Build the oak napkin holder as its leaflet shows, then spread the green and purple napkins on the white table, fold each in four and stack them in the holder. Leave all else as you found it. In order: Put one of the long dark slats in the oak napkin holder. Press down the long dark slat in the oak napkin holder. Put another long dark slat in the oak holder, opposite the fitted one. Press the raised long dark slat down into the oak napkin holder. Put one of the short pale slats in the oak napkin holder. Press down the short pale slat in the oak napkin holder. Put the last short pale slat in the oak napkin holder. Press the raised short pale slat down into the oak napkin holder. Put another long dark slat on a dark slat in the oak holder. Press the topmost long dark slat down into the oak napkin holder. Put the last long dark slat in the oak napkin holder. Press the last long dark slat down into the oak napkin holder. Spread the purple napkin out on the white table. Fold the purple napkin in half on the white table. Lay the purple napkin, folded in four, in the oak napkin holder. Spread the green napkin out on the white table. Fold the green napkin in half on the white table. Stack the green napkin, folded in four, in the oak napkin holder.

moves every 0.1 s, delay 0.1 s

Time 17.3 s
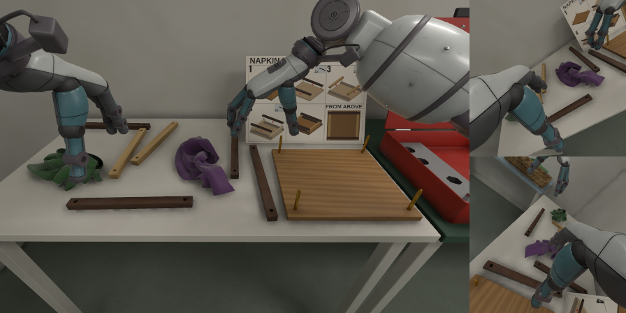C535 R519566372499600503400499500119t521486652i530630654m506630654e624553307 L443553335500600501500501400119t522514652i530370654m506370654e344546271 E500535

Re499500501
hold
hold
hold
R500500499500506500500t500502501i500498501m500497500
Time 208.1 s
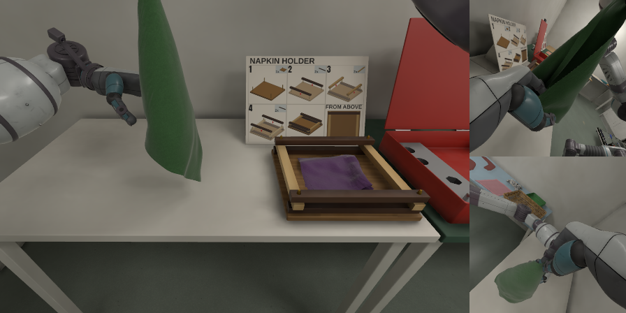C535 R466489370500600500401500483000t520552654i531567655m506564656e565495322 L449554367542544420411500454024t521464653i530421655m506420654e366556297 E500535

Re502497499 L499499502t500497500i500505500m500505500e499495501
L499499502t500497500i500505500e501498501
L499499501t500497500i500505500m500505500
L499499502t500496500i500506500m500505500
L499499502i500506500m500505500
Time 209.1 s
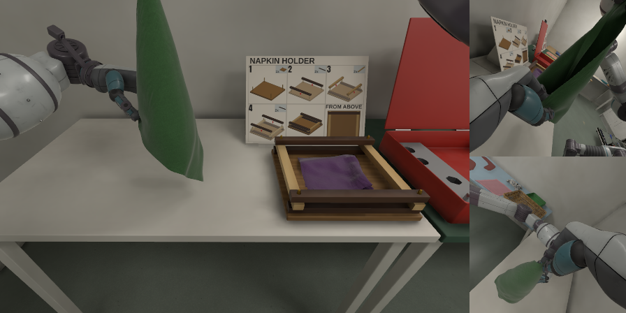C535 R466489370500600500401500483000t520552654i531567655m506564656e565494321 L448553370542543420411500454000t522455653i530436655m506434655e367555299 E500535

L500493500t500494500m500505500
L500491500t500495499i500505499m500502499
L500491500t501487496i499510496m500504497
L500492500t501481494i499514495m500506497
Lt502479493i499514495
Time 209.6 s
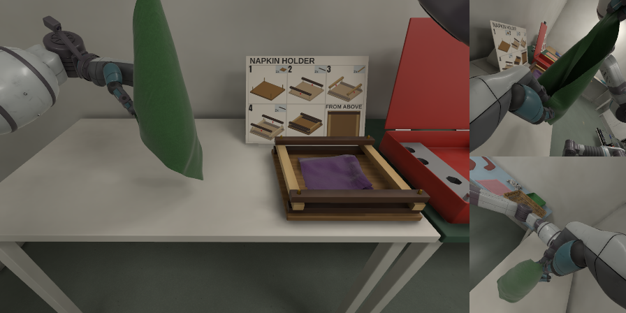C535 R466489370500600500401500483000t520552654i531567655m506564656e565494321 L448548369541544420411500454000t521455654i530438655m506439653e367553299 E500535

hold
Lt503479493
L500500500
hold
hold
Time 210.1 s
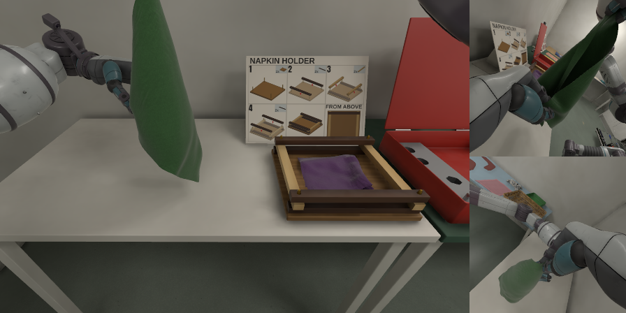C535 R466489370500600500401500483000t520552654i531567655m506564656e565494321 L448548369542544420411500454000t520455654i530438655m506440654e367553299 E500535

hold
hold
hold
hold
hold
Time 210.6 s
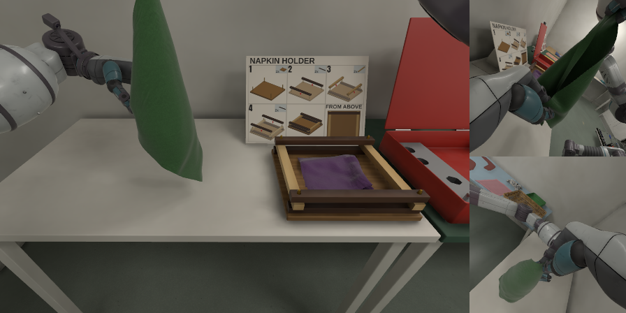C535 R466489370500600500401500483000t520552654i531567655m506564656e565494321 L448548369542544420411500454000t520455654i530438655m506440654e368553299 E500535

hold
hold
hold
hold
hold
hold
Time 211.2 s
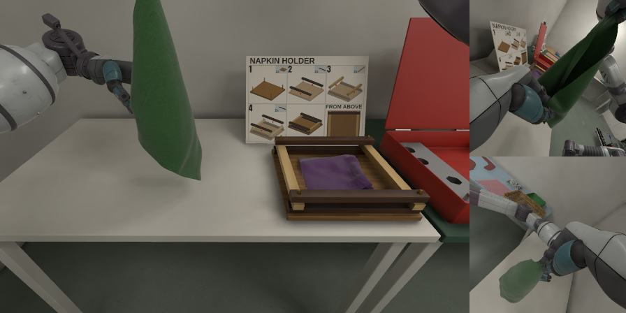C535 R466489370500600500401500483000t520552654i531567655m506564656e565494321 L448548369542544420411500454000t520455654i530438655m506440654e368553299 E500535

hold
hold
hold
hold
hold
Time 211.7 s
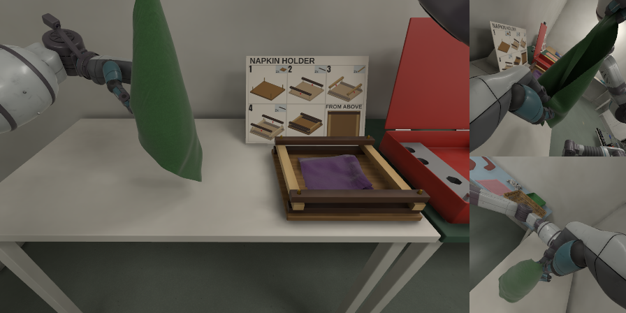C535 R466489370500600500401500483000t520552654i531567655m506564656e565494321 L448548369542544420411500454000t520455654i530438655m506440654e368553299 E500535

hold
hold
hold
R507503492499504499500 L496499492503498504500
R514507484498509499500 L491497483505496508500
R522509476497513499500 L487494475508495511500
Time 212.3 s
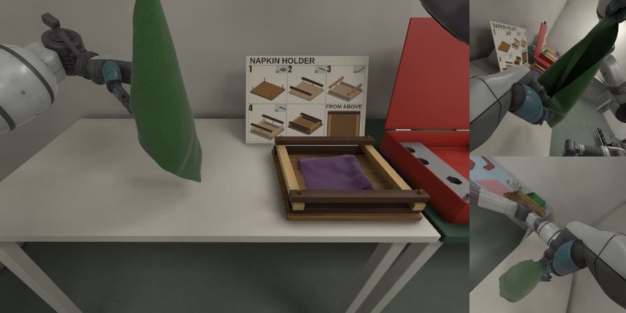C535 R467490368501600499401501486000t520552654i531567655m506564656e567495321 L448548368541546421412499453000t520455654i530438655m506440654e366552297 E500535

R525511471497516498500 L486493470509494513500e469481468
R525514471496517498500 L485493469510494513500
R524515471495517498500e545502487 L485491469510494513500
R523516472495517498500e544500484 L486490470509494513500
R523517471496517498500 L488487470509494513500
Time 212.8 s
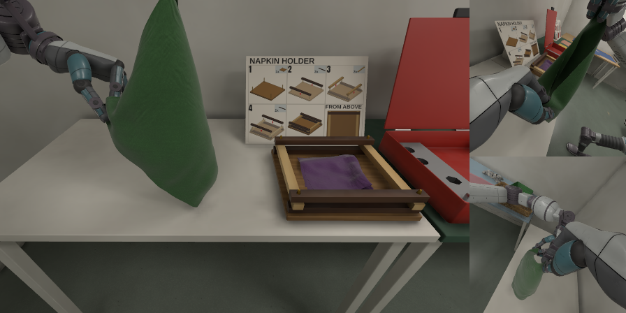C535 R479497354503600493401504515000t520552654i531567655m506563655e592498317 L440545354536567435419488443000t520455654i530438655m506440654e350544281 E500535

R522519471496516498500 L489485469509494514500
R521519471496516498500 L490484469509494514500
R519521472495517498500 L491482470509494513500
R517521472495517498500e530498481 L493480470509494513500
R516522472496517498500e528496480 L495478470509494514500
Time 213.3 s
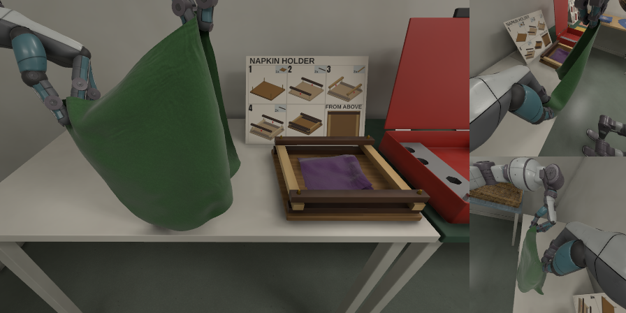C535 R491507338503599484411510544000t521552654i531568655m506563655e612499307 L433538338524584452431480431000t520455654i530438655m506440654e341536265 E500535

R515521471496517498500e525498482 L497477469509494514500
R514522471496516498500e521499484 L498476470509494513500
R511522474496515498500e518496484 L500477472509495513500
R508518479497513498500e512496488 L500482477507496511500
R506513484497510498500e508497492 L500486483505497508500
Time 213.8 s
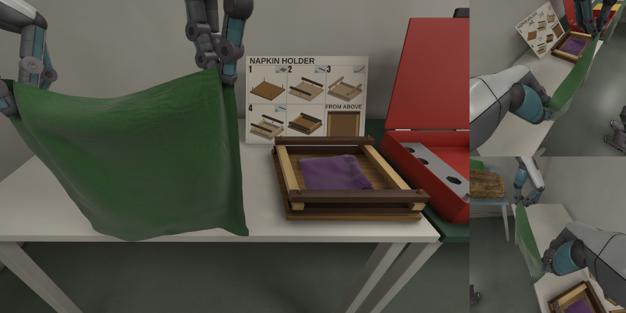C535 R498519322501597477429517569000t521552654i531568655m506562655e625497298 L431527322506595470445478419000t520455654i530438655m506440654e337528257 E500535

R503507492 L500493492
L500498498
R500501501500500500500 L500500501499500500500
R500500501 L500500501
hold
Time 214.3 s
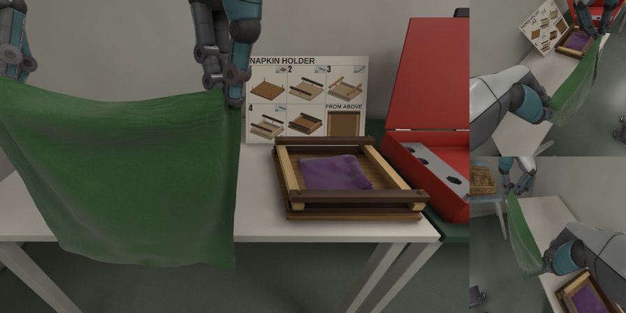C535 R500523317500597474436520574000t521552654i531568655m506562655e627497295 L431523318500597474450478417000t520455654i530438655m506440654e338525256 E500535

hold
hold
hold
hold
hold
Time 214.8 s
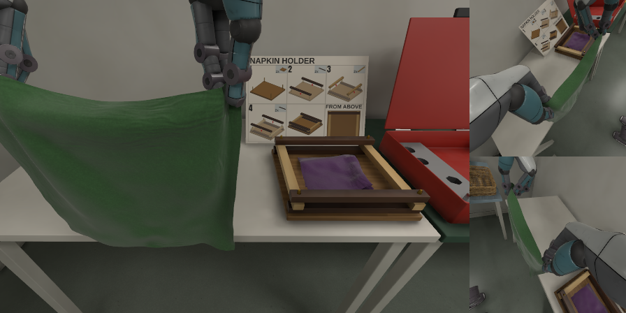C535 R500523317500597474436520574000t521552654i531568655m506562655e627497295 L431523318500597474449477417000t520455654i530438655m506440654e338525256 E500535

hold
hold
hold
hold
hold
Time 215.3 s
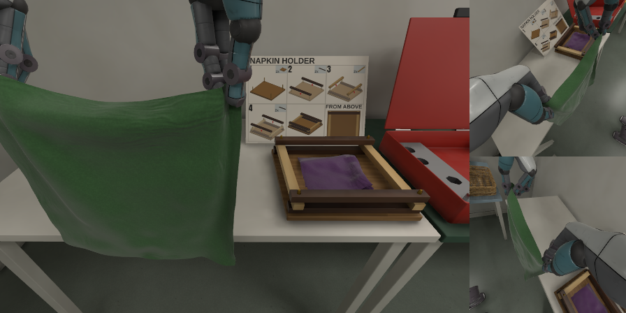C535 R500523317500597474436520574000t521552654i531568655m506562655e627497295 L431523318500597474449477417000t520455654i530438655m506440654e338525256 E500535

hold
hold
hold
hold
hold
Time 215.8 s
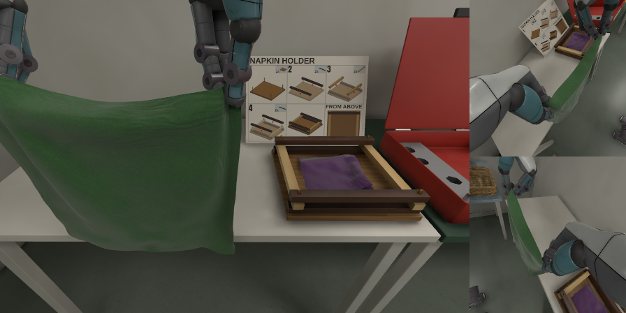C535 R500523317500597474436520574000t521552654i531568655m506562655e627497295 L431523318500597474449477417000t520455654i530438655m506440654e338525256 E500535

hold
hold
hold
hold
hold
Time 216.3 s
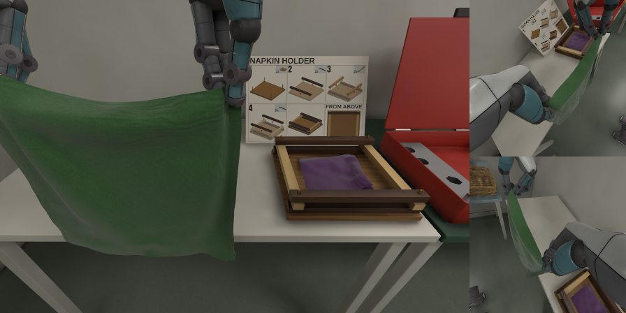C535 R500523317500597474436520574000t521552654i531568655m506562655e627497295 L431523318500597474449477417000t520455654i530438655m506440654e338525256 E500535

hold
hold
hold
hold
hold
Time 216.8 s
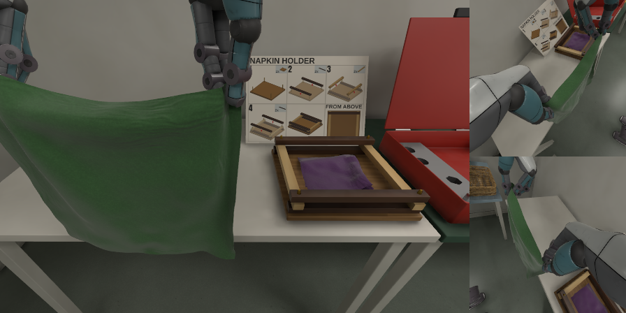C535 R500523317500597474436520574000t521552654i531568655m506562655e627497295 L431523318500597474449477417000t520455654i530438655m506440654e338525256 E500535

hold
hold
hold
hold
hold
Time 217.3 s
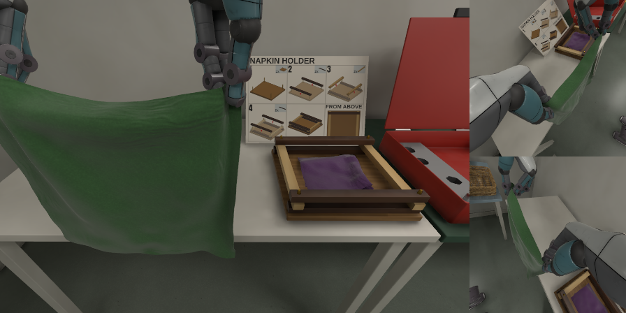C535 R500523317500597474436520574000t521552654i531568655m506562655e627497295 L431523318500597474449477417000t520455654i530438655m506440654e338525256 E500535

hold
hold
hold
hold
R501514504 L499513504
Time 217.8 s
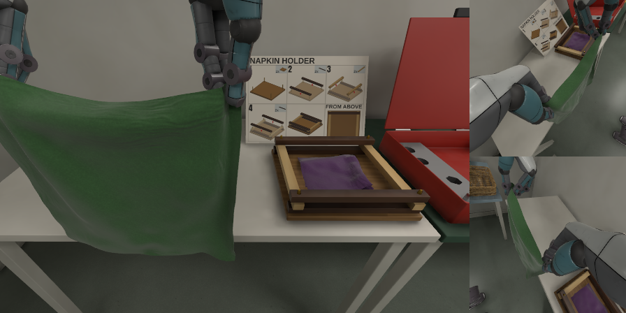C535 R500523317500597474436520574000t521552654i531568655m506562655e627497295 L431523318500597474449477417000t520455654i530438655m506440654e338525256 E500535

R501529508 L498528508e495509491
R502541513 L497541512e494513489
R503547515 L497547514e494513488
R503550517 L497549516
R503548520500500500500e505525505 L497547519
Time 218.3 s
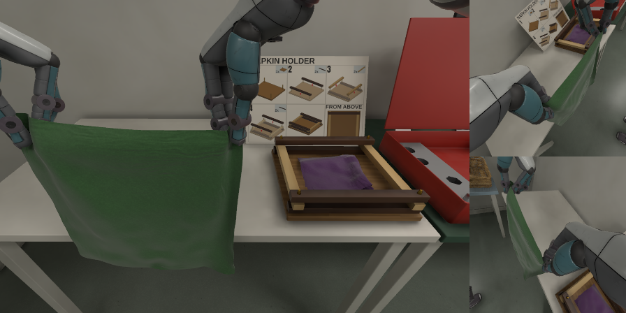C535 R501545324500597474436520574000t521552654i531568655m506562655e630508298 L429544324500596473449477417000t520455654i530438655m506440654e335532252 E500535

R502544527499500500500e502522506 L498544526501500500500
R502540534498500500500 L498539533
R502535541498500500500 L499534539
R501530545498500500500 L500530544502500500500
R501526547497500500500e488515513 L500527546e509506522
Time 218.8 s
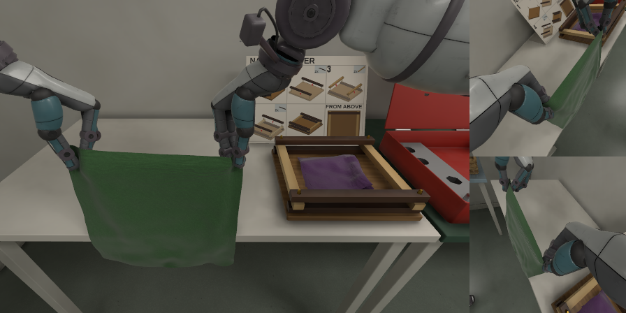C535 R502564340500596471436523573000t521552654i531568656m506562655e629518302 L429563340500596474449477417000t520455654i530438655m506440654e337537256 E500535

R501525548497501500500e486513513 L499525546502500500500e511505524
R500524548498501500500e483514515 L500524547e512507525
R500525548498500500500e482516515 L500525548502500500500e514509527
R500525548497500501500e480515515 L500525548e515509527
R501525549497500500500e479515515 L500524547503500500500e516509526
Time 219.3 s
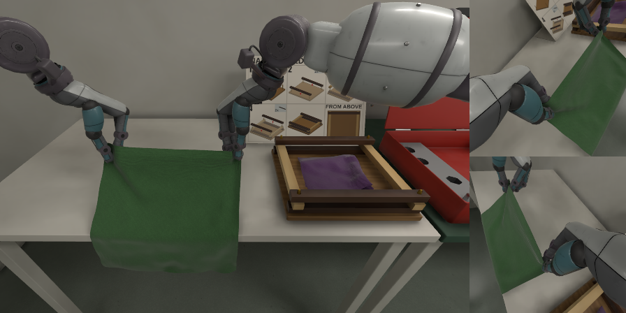C535 R502578365500593464436527572000t521552654i531568656m506562655e620527310 L429577365500597475449479417000t520455654i530438655m506440654e344541270 E500535

R501524548498500500500e476515516 L500524547e518509527
R500524548498500500500e474515516 L499525547502499501500e519509526
R500525548498500500500e471515516 L500525547502499501500e521509527
R500525548498500500500e468516516 L500525547e522510526
R500525547e467516515 L500525546502500500500e523511526
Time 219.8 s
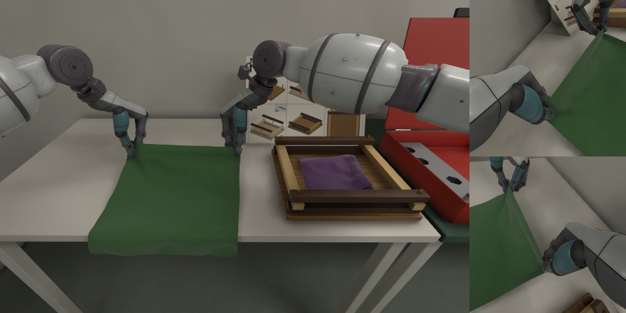C535 R502592391500591459436532570000t521552654i531568656m506562655e606535319 L429591391500597477450480416000t520455654i530438655m506440654e354546286 E500535

R500525544500501500500e467514513 L500525543e524510525
R500521535 L500521535
R500514525501500500500 L500515526
R501507513 L500507513
L499501504
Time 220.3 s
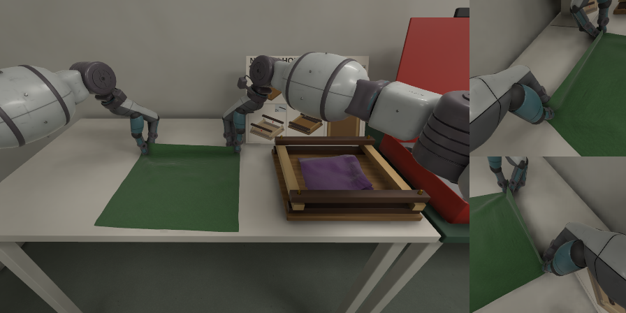C535 R502603409500590457436533570000t521552654i531568656m506562655e590543325 L429602409500597478450481416000t520455654i530438655m506440654e366551298 E500535

Rt502518494i499487496m501494497
R500499500t501515495i499489496
Rt502517494i498488495
Rt502519494i498487495m500493497 L500500501
Rt502519493m500493496
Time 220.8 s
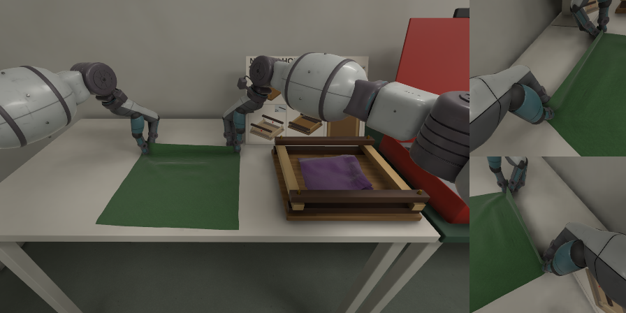C535 R502603410500591458436532570000t521553654i530568656m506563655e589544325 L429602409500598479450481416000t520455654i530438655m506440654e367552298 E500535

Rt502519493i499486495
Ri499485494m501492496
Rt502518494i499487495m501494497 Lt503480494i499511496m501502499
Rt502504497i500498498m500505499 Lt502493497i500498500m500491501
R500499501t501482500i500518500m499523501 L500499501t501512499i500480501m500474502
R500498501t501476500i500523500m500528500 L500498501t501524499i500469500m500469501
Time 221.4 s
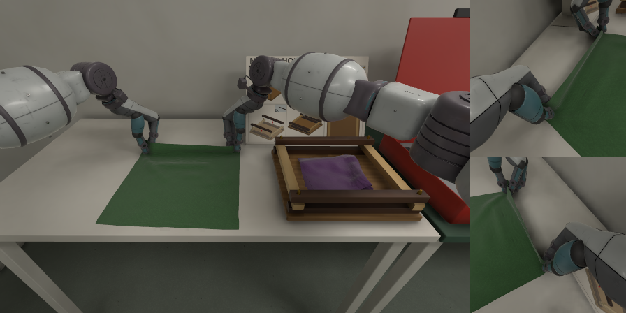C535 R502603410500591458436532570000t521553653i530570655m506565655e589544326 L429602410500598479450482416000t520454654i530437655m506436654e367552299 E500535

R500498500t500469500i500522499m500522499 L500498501t501526500m500478500
R500499500t500480499i500513499m501516499 Lt500516500i500482498m500486499
R500499501m500516500 L500499501t500505500
R500496501t500497500m500514501 L500497502i500498500m500496500
R500489500m500512501 L500492502
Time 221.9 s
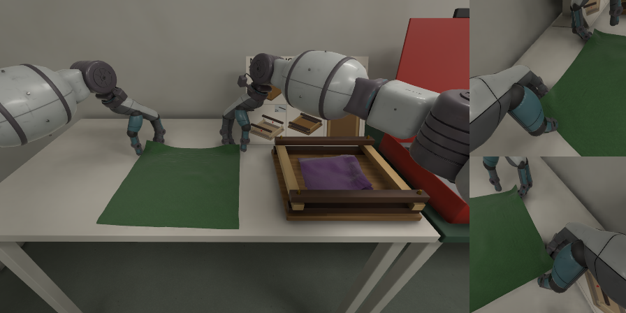C535 R503602410500591458436532570051t522522653i530594655m506593653e589543326 L429601410500598479450482416052t522478653i530406654m506406654e367551299 E500535

R500476498501501500500 L500483501
R499468493502504499500m500497501e512479496 L500475496501499500500
R499477481505509498500m500493501e527477490 L501475483503494501500e483488485
R498490470508514497500m500492500 L501482470505489501500e473488474
R498496466510516497500 L502491462506486501500
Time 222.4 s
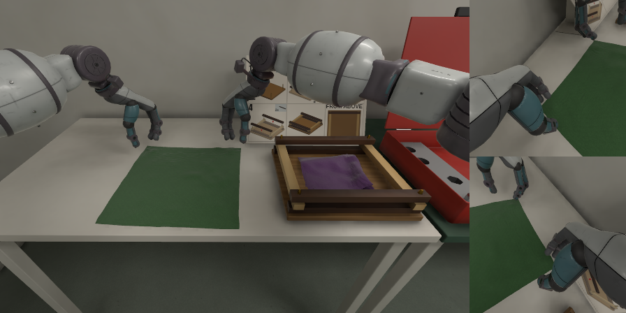C535 R502591403498594465447529580053t521522653i530594655m506596655e599533321 L430590404500599483457485411052t522478653i530406655m506405654e361546293 E500535

R498499466510515497500 L502500457505484501500
R498501467509515497500 L502503458505484501500
R497501468509516497500 L502503459506485502500
R497500467509516497500e512483491 L503503458505485502500e480497471
R497500467509516496500e506482494 L503501460505486501500
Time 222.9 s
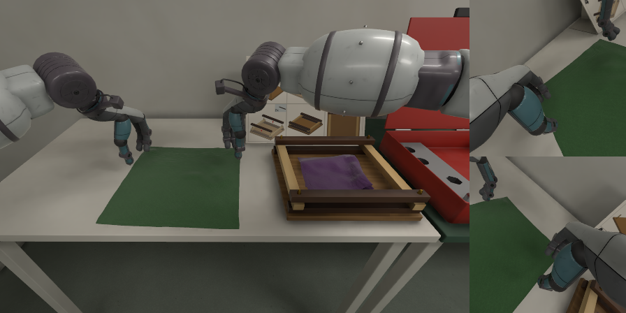C535 R501591386496599484475514596052t522522653i530594655m506594654e612525314 L431591382501600495486495401052t522478653i530406655m506405654e347546275 E500535

R498500467509516496500 L503501467504488501500
R498501469508515496500 L502502477502491501500
R498501475507512497500 L501501490
R498501482505509498500 L500501498500499500500
R499501491
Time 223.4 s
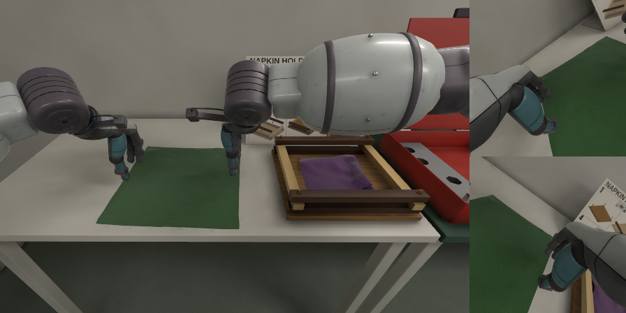C535 R500591372499600500498500600052t522522653i530594655m506594654e612521314 L432591371500600500499500400052t522478653i530406655m506405654e343546270 E500535

hold
hold
hold
hold
R496515501499502499500e492503505 L495512505500502500500
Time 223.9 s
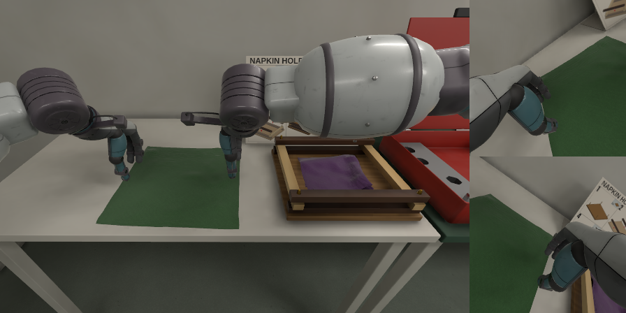C535 R500591371500600500500500600052t522522653i530594655m506594654e611520314 L431591371500600500499500400052t522478653i530406655m506405654e343546270 E500535

R493528502499504499500e486508509 L491523509500503500500
R493530502500504499500 L491526510500503500500
R496522502 L493522507500502500500
R499516500500501500500 L497516503
R500513500 L500512500
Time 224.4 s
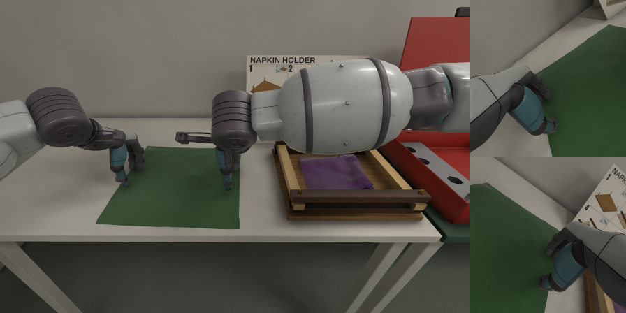C535 R498603372501600500505500600052t522522653i530594655m506594654e607524317 L428602375500600500495500400052t522478653i530406655m506405654e343549269 E500535

R500508500 L500507500
hold
L500506500
Lm500501500
Rt500501500i500498500m500499500 Lt500498500i500502500
R499505501t500504500i500495500m500496500 Lt500495500i500505500m500505500
L499506500
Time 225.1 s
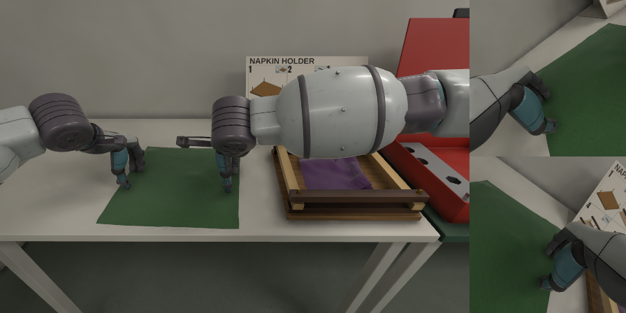C535 R497604372501600499505501600052t521522653i530594654m506594654e606527318 L428603376500600501495501400052t521478653i530406655m506406654e343550269 E500535

Rt501505500i500495500m500496500 Lt500495500i500505500m500504500
R501505500t501505500i500495500m500496500 L500506501t500495500i500505500m500504500
Ri500495500m500496500 L500506501t500495500i500505500m500504500
R500505501t501505500i500495500m500496500 Lt500495500i500506500m500504500
Rt500505500i500495500m500496500 Lt500494500i500506500m500504501
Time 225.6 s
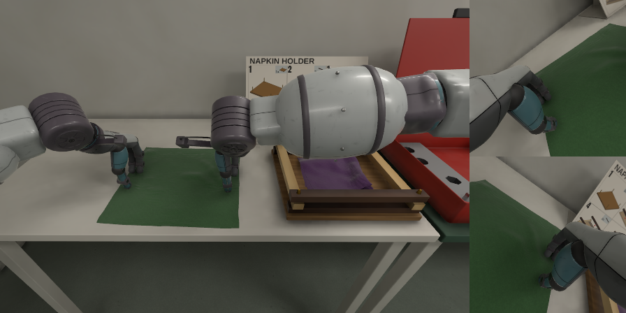C535 R497604372501600499505501600042t521525653i530588655m506588654e606527318 L428603376500600500495500400043t521475654i530411655m506412654e343550269 E500535

Rt500505500i500495500m500496500 Lt500494500i500506500m500504501
Rt500505500i500495500m500496500 Lt500493500i500506500m500505500
Rt501506500i500495500m500496501 L499507501t500493500i500506500m500506500
Rt501506500i500495500m500496501 L499507501t500493500i500507500m500506500
Rt501506500i500494500m500495500 L500507501t500492499i500507499m500505500
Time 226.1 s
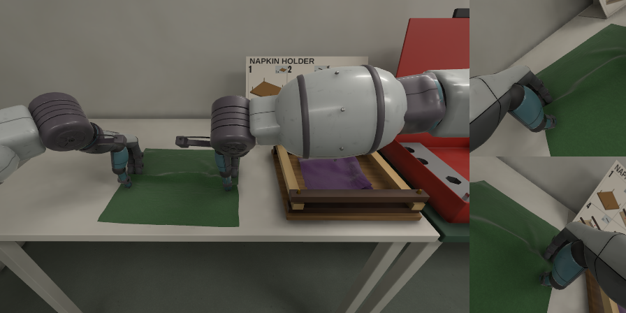C535 R497604372501600499505501600030t521530654i530580655m506581655e606527319 L428603376500600500495500400030t521470654i530419655m506420655e343550269 E500535

Rt500506500i500494500m500494500 Lt500491499i500507500m500506500
Rt500506500i500494500m500494500 L499507501t500491499i500506500m500506500
Rt500507500i500494500m500495500 Li500505500m500505500
Rt501507500i500494500m500494500 Lt500494500i500507500m500506500
Rt501508500i500494500m500494500 Lt500494500i500507500m500505500
